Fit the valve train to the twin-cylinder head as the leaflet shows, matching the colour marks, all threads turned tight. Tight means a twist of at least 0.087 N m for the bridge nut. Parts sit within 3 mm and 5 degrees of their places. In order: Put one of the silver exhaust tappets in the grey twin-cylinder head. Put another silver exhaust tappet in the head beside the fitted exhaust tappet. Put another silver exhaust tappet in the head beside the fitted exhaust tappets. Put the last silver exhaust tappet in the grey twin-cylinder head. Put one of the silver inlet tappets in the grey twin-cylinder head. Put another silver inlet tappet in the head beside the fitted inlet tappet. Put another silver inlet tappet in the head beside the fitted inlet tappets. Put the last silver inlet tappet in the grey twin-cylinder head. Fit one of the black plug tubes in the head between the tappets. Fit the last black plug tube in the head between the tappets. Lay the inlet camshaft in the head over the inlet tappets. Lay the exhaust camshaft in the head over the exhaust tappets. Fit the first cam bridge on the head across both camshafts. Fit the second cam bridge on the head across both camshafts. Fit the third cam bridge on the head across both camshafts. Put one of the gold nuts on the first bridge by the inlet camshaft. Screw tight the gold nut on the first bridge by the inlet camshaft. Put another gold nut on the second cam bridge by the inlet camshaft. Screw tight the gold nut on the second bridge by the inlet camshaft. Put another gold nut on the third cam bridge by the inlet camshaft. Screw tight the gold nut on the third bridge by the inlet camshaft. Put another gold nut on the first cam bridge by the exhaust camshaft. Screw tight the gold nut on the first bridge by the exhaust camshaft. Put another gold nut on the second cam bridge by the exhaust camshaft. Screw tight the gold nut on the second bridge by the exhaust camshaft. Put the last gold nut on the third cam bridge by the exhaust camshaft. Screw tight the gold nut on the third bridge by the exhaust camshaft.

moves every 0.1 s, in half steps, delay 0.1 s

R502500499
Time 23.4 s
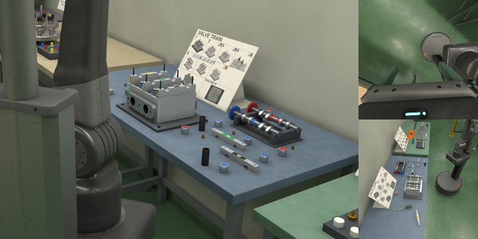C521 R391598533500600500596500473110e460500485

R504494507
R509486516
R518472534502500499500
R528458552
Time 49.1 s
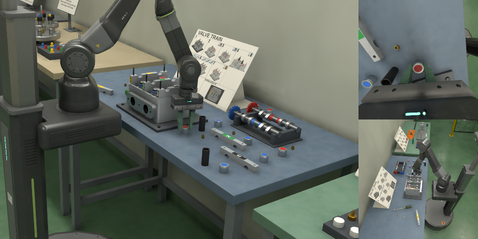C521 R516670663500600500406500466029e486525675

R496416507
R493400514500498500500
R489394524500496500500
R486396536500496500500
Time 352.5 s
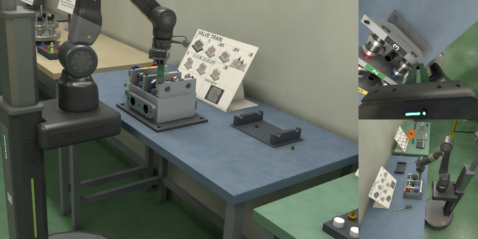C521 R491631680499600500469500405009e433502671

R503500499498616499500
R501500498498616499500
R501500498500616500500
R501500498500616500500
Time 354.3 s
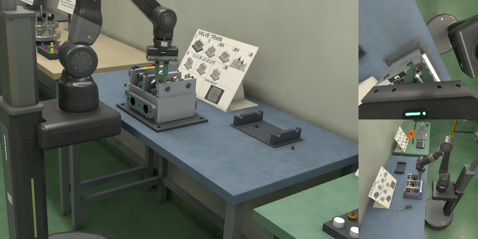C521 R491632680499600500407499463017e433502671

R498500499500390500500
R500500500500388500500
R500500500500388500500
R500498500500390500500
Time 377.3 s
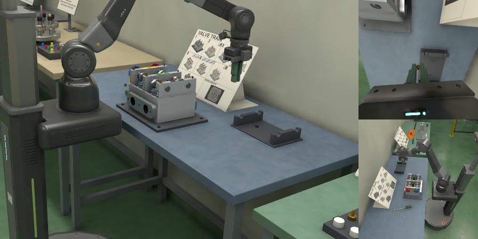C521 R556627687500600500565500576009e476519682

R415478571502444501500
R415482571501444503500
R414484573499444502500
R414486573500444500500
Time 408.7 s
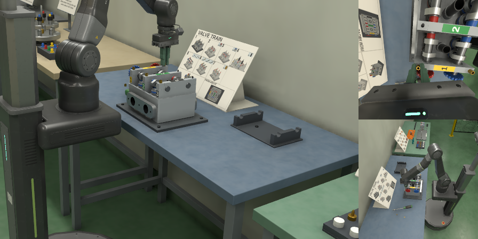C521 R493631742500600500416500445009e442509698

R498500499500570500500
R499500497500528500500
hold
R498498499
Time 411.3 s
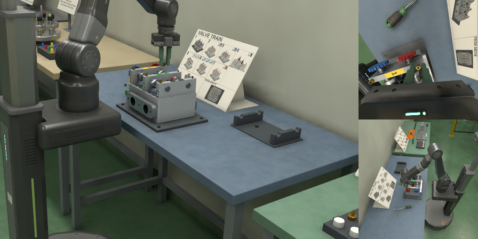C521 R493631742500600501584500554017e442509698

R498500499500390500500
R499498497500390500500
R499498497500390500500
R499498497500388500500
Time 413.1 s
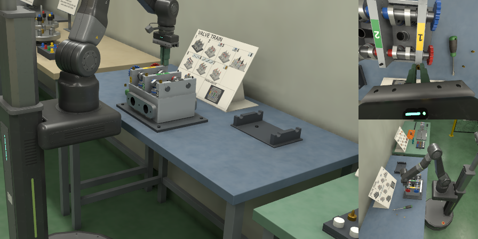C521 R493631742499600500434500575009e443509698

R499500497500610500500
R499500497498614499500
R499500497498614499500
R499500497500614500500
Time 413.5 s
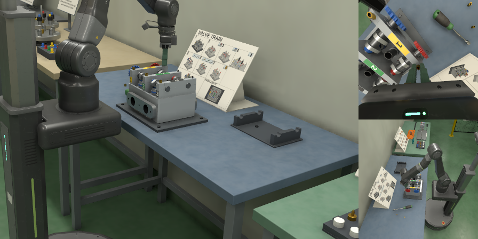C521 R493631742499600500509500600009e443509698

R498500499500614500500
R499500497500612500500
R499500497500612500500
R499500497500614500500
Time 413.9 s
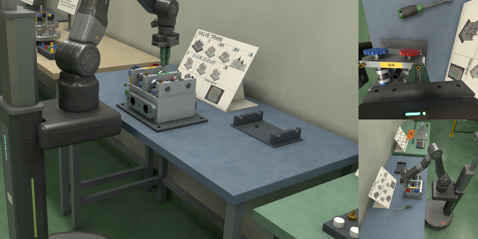C521 R493631742499600501581500559009e443509698

R499500497500614500500
R499500497500614500500
R499500497499614502500
R499500497499614502500
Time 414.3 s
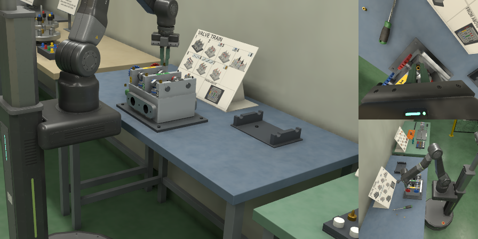C521 R493631742500600501598500478009e442509698

R499500497500614500500
R499500497500614500500
R499500497500614500500
R499500497500612500500
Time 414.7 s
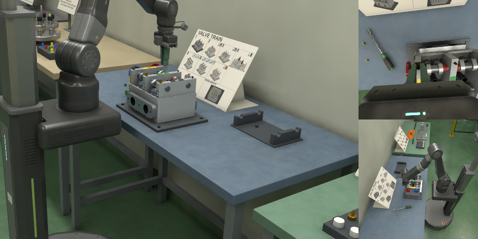C521 R493631742500600501548500412009e442509698

R499500497500612500500
R499500497500614500500
R499500497500614500500
R499500497500614500500
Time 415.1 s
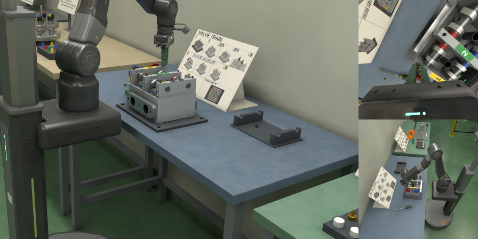C521 R493632742501600500466500406009e442509698

R499500497500614500500
R499500497500612500500
R499500497500600500500
R499500497500584500500
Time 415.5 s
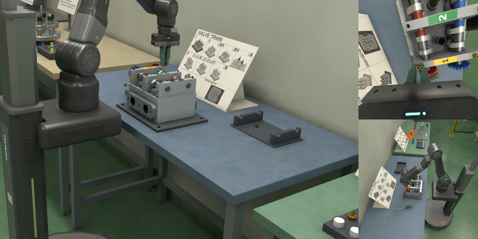C521 R493632742500600499405500470009e443509698

R499500497500562500500
R499500497500544500500
R499500497500534500500
R499500497500528500500
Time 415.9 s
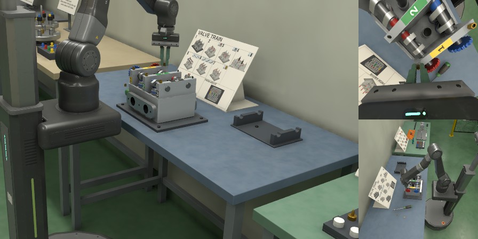C521 R493632742500600500400500505009e443509698

R499500497500522500500
R499500497500520500500
R499498497500524500500
R499498497500526500500
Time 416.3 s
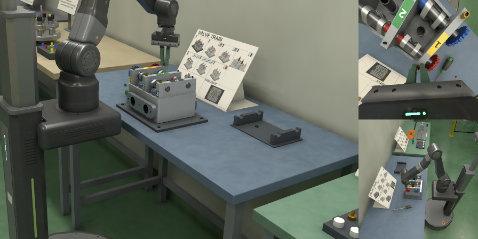C521 R493632742499600500403500522009e443509698

R499498497498526499500
R499498497498524499500
R499498497500518500500
R499498497500512500500
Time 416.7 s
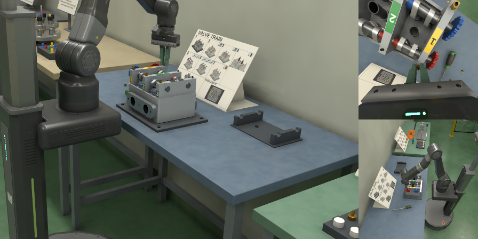C521 R493632742500600499408500540009e443509698

hold
R499498497501502498500
hold
hold
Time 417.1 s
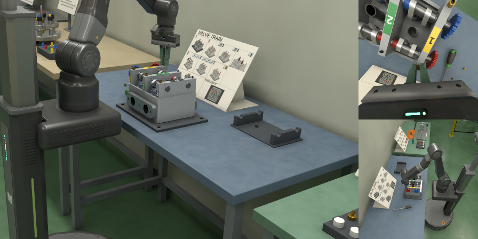C521 R493632742500600500410500543009e443509698

R499498497500500500508
hold
hold
hold
hold
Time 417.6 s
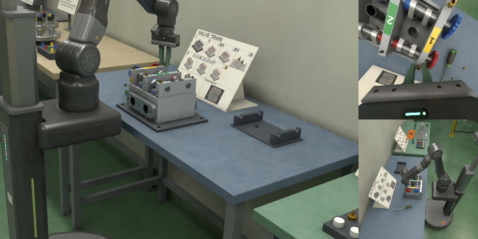C521 R493632742500600500410500543017e443509698

R498500499
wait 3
R499498497500464500500
R499498497500426500500
R498500499500412500500
R498500499500412500500
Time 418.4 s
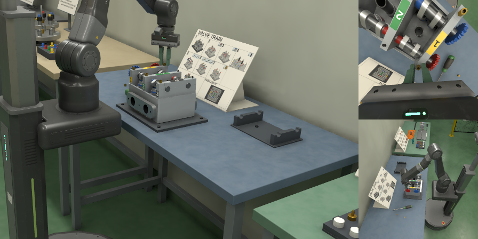C521 R493632742500600499400500509017e443509698

R498500499500410500500
R499498497500416500490
R499498497500442500500
R499498497500472500500
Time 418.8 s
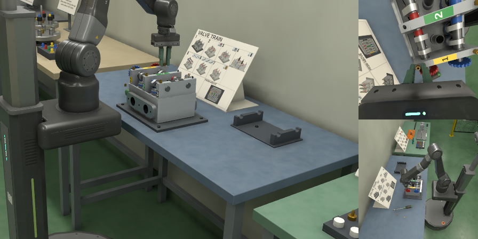C521 R493632742500600499414500450017e442509698

R500500500500490500500
hold
R498500499
hold
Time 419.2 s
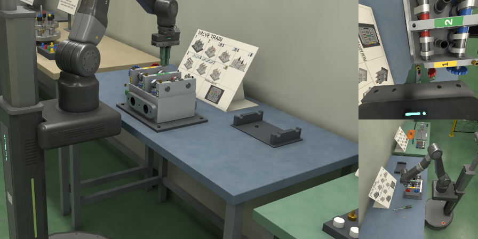C521 R493632742500600499418500443009e443509698

R498500499500500500497
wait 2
R498500499500518500500
R498500499500536500500
R498500499500542500500
R498500499500540500500
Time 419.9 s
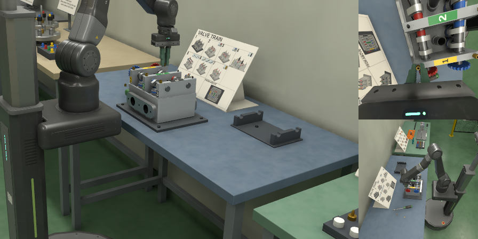C521 R493632742500600499410500457009e442509698

R498500499502534501500
R499500497502526501500
R499500497500518500500
R499500497498512499500
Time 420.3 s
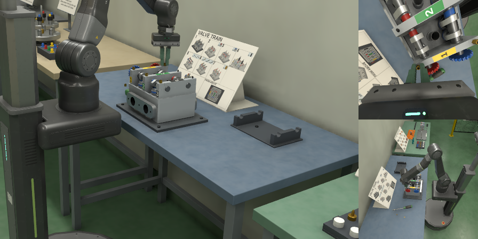C521 R493632742500600500402500478010e443509698

hold
hold
R498500499500500500510
R498500499500500500507
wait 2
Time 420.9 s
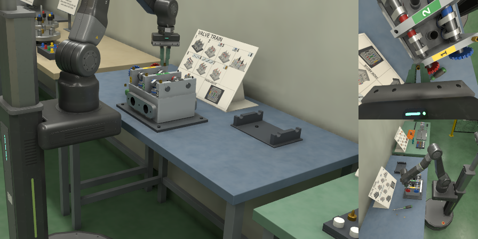C521 R493632742500600499402500481010e443509698

hold
R499498497
hold
hold
hold
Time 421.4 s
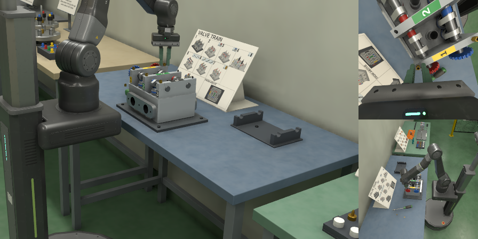C521 R493632741500600499402500481017e443509698

R498486499
R499472502500498500509
R494468513500484500500
R487472530502466501500
R480484552502442501500
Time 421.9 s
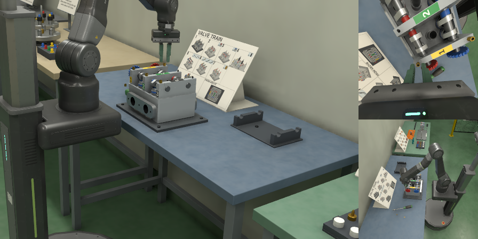C521 R493626744500600499404500473018e440508697

R473498566500422500500
R470510574500414500500
R469516576502414501500
R470520574502412501500
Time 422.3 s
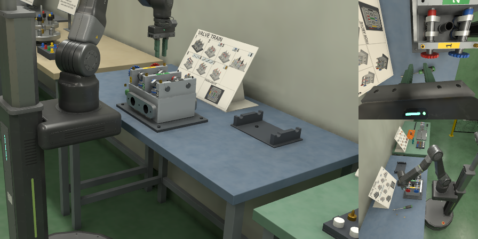C521 R488626756500600499428500431026e439510703

R470524574502412501500
R471528574502412501500
R471530574500414500500
R471534574500414500500
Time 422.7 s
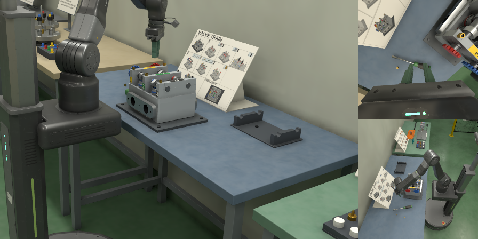C521 R482632773500600500485500401026e439515714

R470538574502412501500
R470542574502412501500
R472546572502412501500
R472554572502414501500
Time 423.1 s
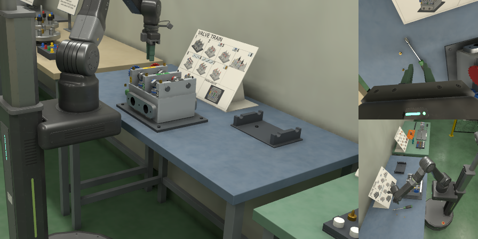C521 R474641792500600499556499417026e438526731

R474562569502418501500
R477570557503432499500
R482572541503448499500
R490556519500472500500
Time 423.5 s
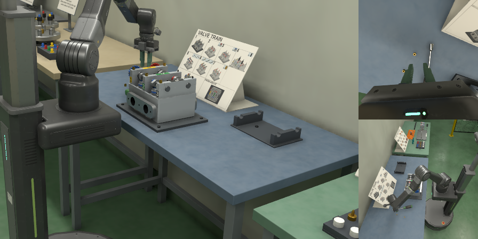C521 R469656806500600500591500459026e437538744

R497534505
R499514497
R501504496503500499500
hold
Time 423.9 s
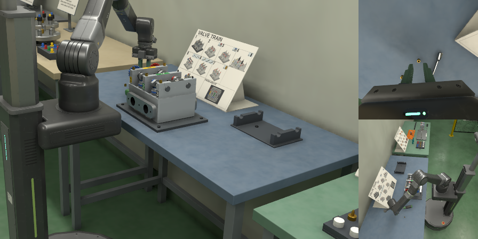C521 R468663808500600499594500467026e438542747

hold
hold
R499506497500490500500
R499516497500478500500
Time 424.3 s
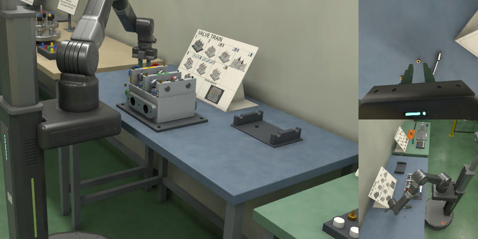C521 R469664808500600500595500469026e438542747

R501524498500462500500
R502526497500450500500
R502528497500464500500
R501530496500484500500
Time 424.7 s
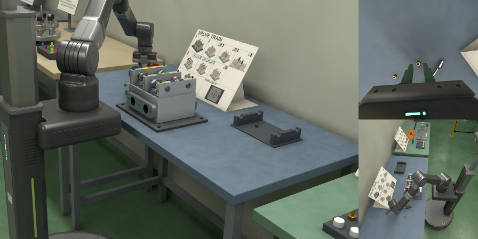C521 R469669808500600500600500496026e438544749

R499526497
R499520497500500500481
R499510497
R499502497
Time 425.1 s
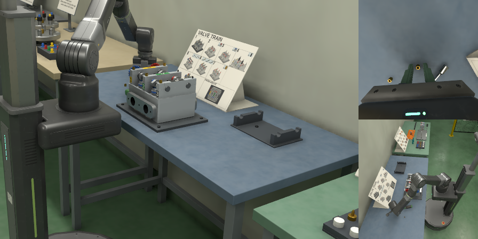C521 R469674807500600499600500499025e439548751

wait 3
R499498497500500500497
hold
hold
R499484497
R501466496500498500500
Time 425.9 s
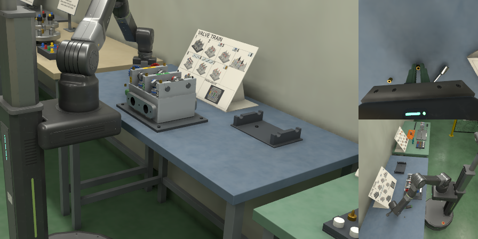C521 R469674807500600499600500499009e439548751

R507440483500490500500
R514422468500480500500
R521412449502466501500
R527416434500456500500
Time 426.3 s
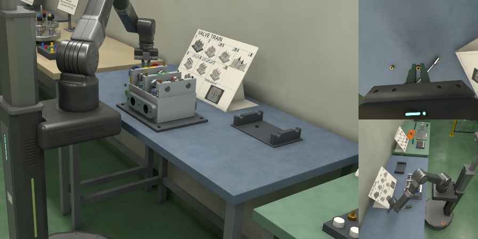C521 R471661803500600500599500510010e439540745

R533422424500450500500
R536428420498446499500
R536434416498442499500
R537440412498440499500
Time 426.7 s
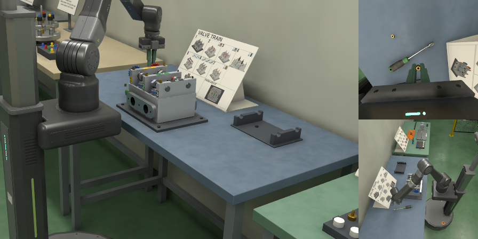C521 R478644787500600500588500547009e440526730

R540442409500438500500
R542446408500436500500
R540450407498436499500
R539452404498436499500
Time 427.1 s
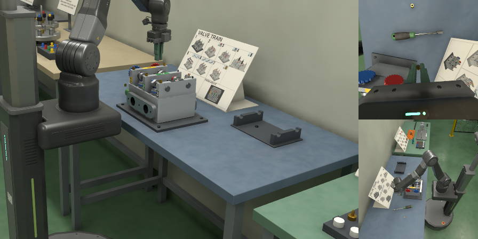C521 R487633768500600500557500582009e442516714

R542456403498434499500
R542460403500432500500
R542466403500432500500
R543470402498432499500
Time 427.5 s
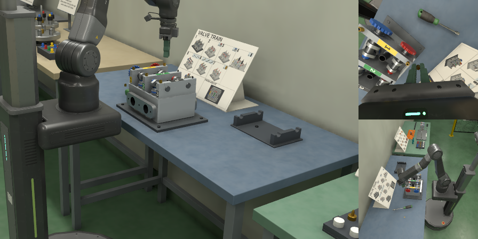C521 R496624747500600501511499599009e442509699

R544480400498430499500
R542492403498432499500
R533512421498446499500
R524528446500462500500
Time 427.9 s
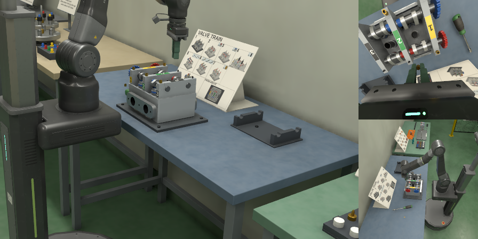C521 R505621726500600500462500593009e442506688

R511532472500478500500
R504526491
R499518497
R498510499
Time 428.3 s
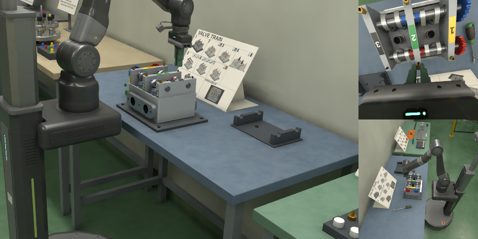C521 R508627721500600501450500587009e446507688

hold
R500500500
hold
hold
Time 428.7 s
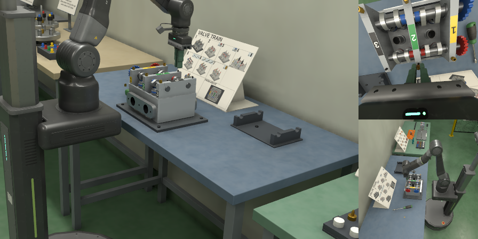C521 R508628721500600501450500587009e446507689

hold
R497504501498498499500
R497508501498494499500
R498508499
R499506497
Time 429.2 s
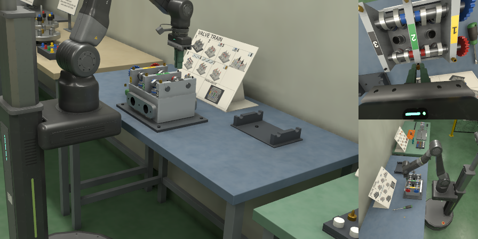C521 R508629721501600500448501586009e447507689

R498506499
R498506499
hold
hold
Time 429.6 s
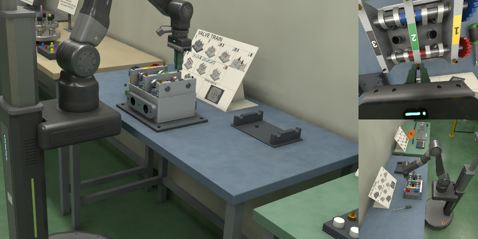C521 R508630721501600500448501585009e448508690

hold
R498498499500548500500
R498498499500596500500
R498498499500614500500
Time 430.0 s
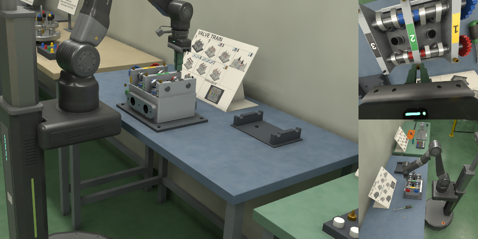C521 R508631721501600500460501592009e448508690

R498498499500616500500
R498498499500618500500
R498498499500616500500
R498498499500616500500
